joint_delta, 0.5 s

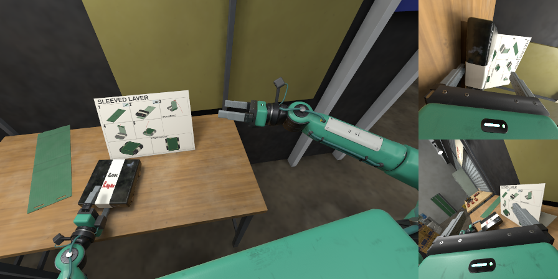R joints 29 66 -37 122 -44 19 -45, 549 -188 384, 48 88 -3, 81 -46 -37, 110. L joints -19 6 10 108 -101 24 18, 523 297 70, 96 -25 -15, 15 -4 99, 105. Torso joints 747. Base. Camera 129 -22 737, 65 -17 -74, -26 -97 0

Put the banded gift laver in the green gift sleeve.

L506500497493512496486460
